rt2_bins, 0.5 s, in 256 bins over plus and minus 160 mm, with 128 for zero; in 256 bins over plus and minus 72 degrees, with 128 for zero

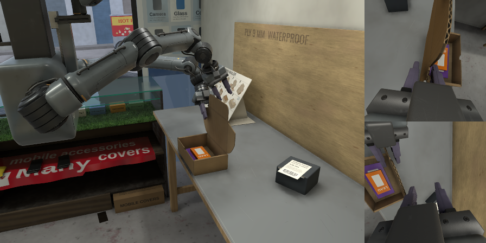R 701 25 288, 46 1 -89, 89 2 46, 44. L 659 97 168, 0 -71 -71, -100 -2 3, 29. Base. Camera 211 -1048 637, 25 89 -37, 96 -28 -3

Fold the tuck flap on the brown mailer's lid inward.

0 126 128 128 128 128 128 137 128 128 128 128 128 128 255 128 128 128
